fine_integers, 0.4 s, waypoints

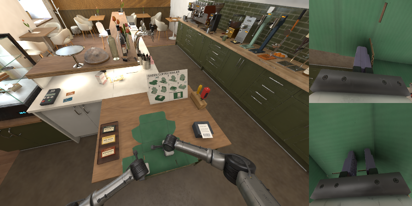R 464 -107 916, -1 7 -100, 99 16 0, 22. L 352 65 936, 9 2 -100, 17 -99 0, 0. Base. Head -4 49. Camera 238 -6 1715, 66 -5 -75, -7 -100 0
46369,-10660,91602,-20016,-23577,-713,2221,35187,6539,93646,-31191,-2597,-1420,0,0,0,0,-737,8484

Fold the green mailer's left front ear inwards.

46189,-10788,91113,-19962,-23586,-761,2218,35897,707,93561,-31251,-2611,19,0,-3,-3,5,-730,8484
